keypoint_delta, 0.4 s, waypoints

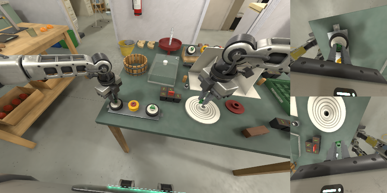R 238 342 267, 0 100 0, 30 0 -95, 16. L -159 431 339, 0 100 0, 55 0 83, 15. Base. Camera 513, 0 77 64, 100 0 0

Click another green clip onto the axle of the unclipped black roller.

R500500500505500485495500515 L500520500492499486509499512 B500500500
